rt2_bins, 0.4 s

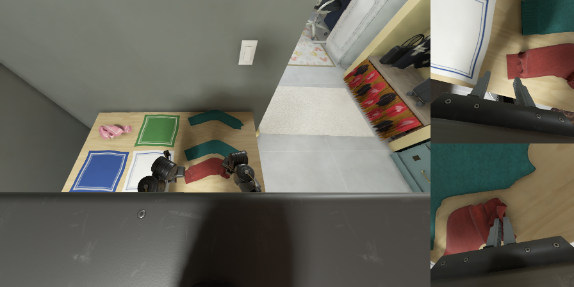R 368 -80 798, 7 11 -99, -48 -87 -13, 7. L 319 197 875, 14 1 -99, 7 -100 0, 50. Base. Head 0 62. Camera 113 0 1612, 47 0 -88, 0 -100 0

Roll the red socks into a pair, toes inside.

0 125 123 136 107 140 126 240 128 128 128 128 128 128 140 128 128 128 128 128
